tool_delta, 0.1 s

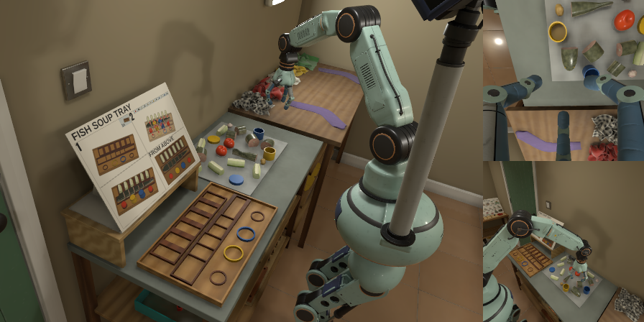R 237 640 1412, 1 100 -1, -56 1 83, 63, tips 0 -40 147, 34 19 147, -34 20 147. Base. Camera 885, 6 56 83, 99 -11 0

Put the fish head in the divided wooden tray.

R505507532499500533504t500499500i502501500m498501500
